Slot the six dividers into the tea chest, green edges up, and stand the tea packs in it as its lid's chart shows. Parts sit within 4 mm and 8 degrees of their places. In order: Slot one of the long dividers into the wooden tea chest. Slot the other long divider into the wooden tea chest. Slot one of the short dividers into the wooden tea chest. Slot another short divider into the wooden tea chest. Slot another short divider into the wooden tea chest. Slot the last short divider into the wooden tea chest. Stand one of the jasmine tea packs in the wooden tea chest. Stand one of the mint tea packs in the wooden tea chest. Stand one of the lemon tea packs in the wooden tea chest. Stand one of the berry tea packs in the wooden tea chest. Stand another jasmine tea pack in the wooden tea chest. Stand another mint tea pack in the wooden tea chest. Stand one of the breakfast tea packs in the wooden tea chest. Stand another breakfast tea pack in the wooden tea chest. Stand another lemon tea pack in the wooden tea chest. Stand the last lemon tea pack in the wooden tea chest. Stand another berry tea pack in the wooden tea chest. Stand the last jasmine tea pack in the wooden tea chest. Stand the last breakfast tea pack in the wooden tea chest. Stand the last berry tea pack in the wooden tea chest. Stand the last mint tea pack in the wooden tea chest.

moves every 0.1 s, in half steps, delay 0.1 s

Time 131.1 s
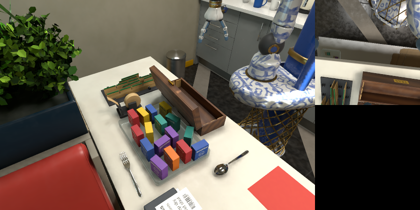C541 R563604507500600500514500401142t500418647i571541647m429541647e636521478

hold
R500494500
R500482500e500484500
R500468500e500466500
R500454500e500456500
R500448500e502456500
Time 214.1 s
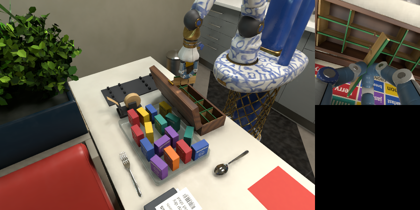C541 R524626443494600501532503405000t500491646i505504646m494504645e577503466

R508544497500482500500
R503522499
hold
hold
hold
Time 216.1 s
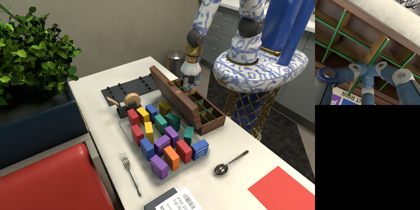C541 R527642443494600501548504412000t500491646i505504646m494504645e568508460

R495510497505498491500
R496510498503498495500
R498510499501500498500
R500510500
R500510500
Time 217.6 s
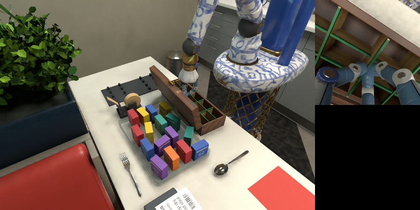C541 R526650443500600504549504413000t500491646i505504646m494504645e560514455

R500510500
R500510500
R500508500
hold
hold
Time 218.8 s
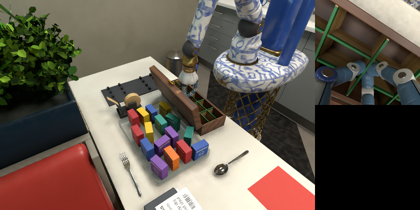C541 R526652443499600504549503413002t500488647i505505646m493505646e558516454

R502478501t500498499
R498464499500502500500
R493444492500512500500
R489428483500524500500t500501500i503501500m498501500
R484414474500534500500t500501501
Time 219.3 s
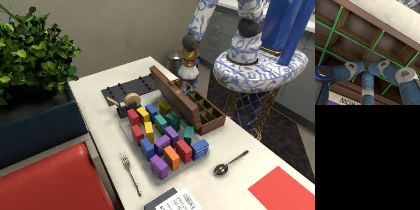C541 R526643442500600504543504410007t500486646i508506646m491505646e564512457

R478404468499542502500t500500501i503501501m497501501
R475400466497544501500i502501501m498501501
R476400465498542499500
R475402462498542499500
R472404458500542500500i501500500
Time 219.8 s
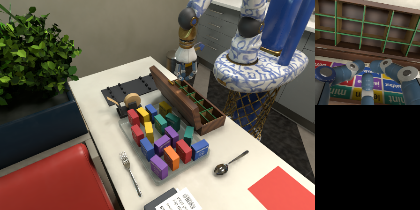C541 R520617433500600503508503400011t500486647i511507646m488507646e576505462

R467408451500546500500
R461416446498550499500
R457432437497558501500
R451448429497564501500
R447472420498562499500e461538437
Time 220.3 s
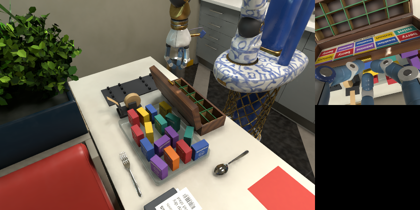C541 R510596419500600502462502408011t500486647i512507646m488507646e577505459

R442494413498558499500
R439506409499554502500
R438508411499550502500
R441510415497544501500
R446512422496538503500
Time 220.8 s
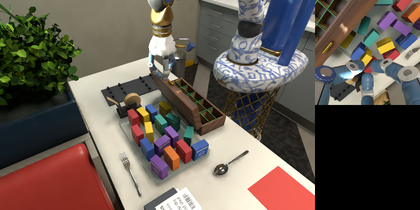C541 R495594397501600502422502437011t500486647i512507646m488507646e564519442

R457510439496528503500
R472508458497518501500
R484506478497510501500
hold
hold
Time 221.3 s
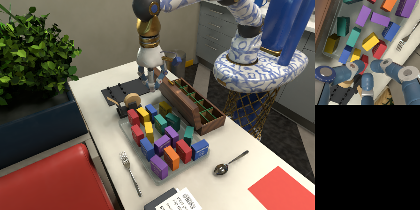C541 R487596385501600500412501453011t500486647i512507646m488507646e553535432

hold
hold
B501506500
B502517500
B504529500
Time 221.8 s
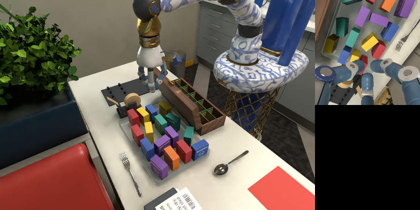C541 R487596384500600499412500453011t500486647i512507646m488507646e554535432

B505538500
B506545500
B506549500
B506549500
B506546500
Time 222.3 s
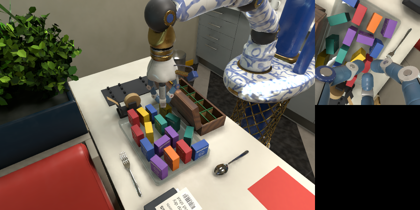C541 R496596363500600500412500453011t500486647i512507646m488507646e562535413

R499498502 B505539500
B504530500
B502518500
hold
hold
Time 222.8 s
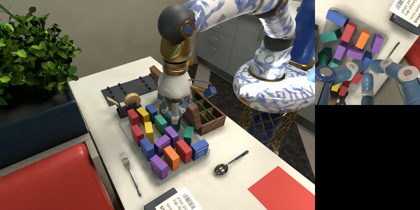C541 R503596348500600500412500453011t500486647i512507646m488507646e569535396

hold
hold
hold
hold
hold
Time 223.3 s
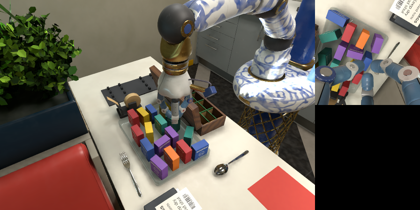C541 R503596348500600500412500453011t500486647i512507646m488507646e569535396

hold
R498508504500490500500t500496500i504502500m496502500
R497518510500478500500t500490500i509505500m491505500
R494532515500462500500t500485500i513508500m487508500
R492540519500450500500t500483500i515509500m485509500
R491548522500440500500t500485500i514508500m486508500
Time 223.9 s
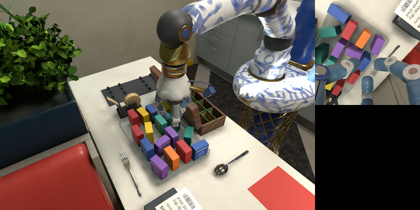C541 R502600350500600500420500440028t500477647i519511646m481511646e569534397

R490552524499436502500
R489554526499434502500
R490554524500432500500
R490554524502432501500
R490554524501434503500
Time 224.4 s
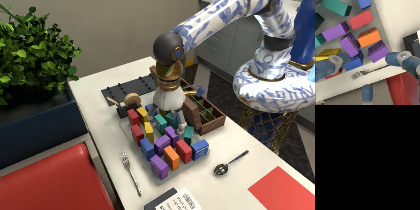C541 R499614356501600500467500406059t500462647i533519646m468519646e565534400

R491554525499434502500
R491554527500434500500
R489556526500434500500
R490554524500434500500
R491550522500438500500
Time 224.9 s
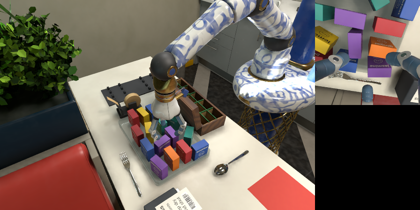C541 R497629363500600500527500404060t500462647i533519646m467519646e560537404

R492546520500444500500
R494540515499462502500
R498532508501480503500
R501520503
hold
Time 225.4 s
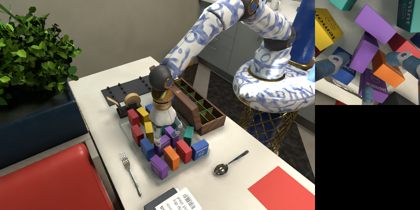C541 R495640367500600500564500423060t500462647i533519646m467519646e555540407

hold
hold
R500508500t500503500i498499500m502499500
R500518500498502499500t500503499i497498499m503498499
R500524500t500509498i490494498m510494498
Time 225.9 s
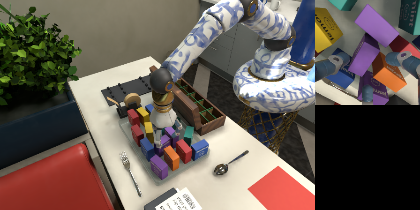C541 R495643367500600500564501423058t500464647i532518646m468518646e555541407

R500526500t500501500i499500500m501500500
R500524500t500506499i494497499m506497499
R500520500t500497501i503502501m497502501
hold
R502504501
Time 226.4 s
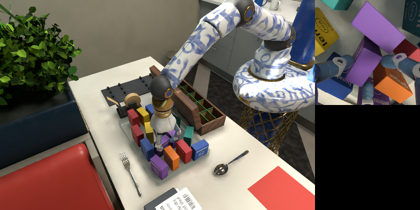C541 R495649367500600500564500423047t500468646i527516646m473516646e553544406

hold
hold
R500500500t500503500i498499500m502499500
Rt500505500i493496500m507496500
R500502500t500505500i492495500m505497500
Rt500505500i496498500
